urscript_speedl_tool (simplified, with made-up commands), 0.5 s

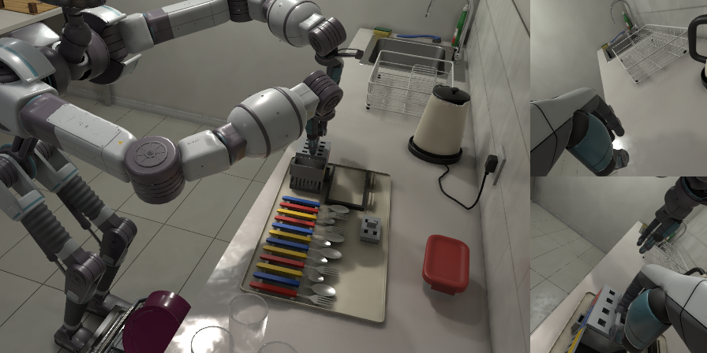R 190 682 1192, 4 100 1, 29 -2 96, 7, tips 21 38 152, 24 77 154, 9 55 78. L 254 622 1426, 0 100 0, -27 0 -96, 25, tips 21 -36 153, 30 -81 155, 5 -81 155. Base. Camera 1699, 4 56 83, 100 -7 0

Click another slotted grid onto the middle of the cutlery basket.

right: speedl(in_tool([-0.001, 0.001, -0.060, 0.00, 0.00, 0.00]), a=5)
right: rq_move(255)
right: set_thumb([0.000, 0.000, 0.000])
right: set_index([0.000, 0.000, 0.000])
right: set_middle([0.000, 0.000, 0.000])
left: speedl(in_tool([0.000, 0.000, 0.000, 0.00, 0.00, 0.00]), a=5)
left: rq_move(201)
left: set_thumb([0.000, 0.000, 0.000])
left: set_index([0.000, 0.000, 0.000])
left: set_middle([0.000, 0.000, 0.000])
set_base([0.000, 0.000, 0.000])
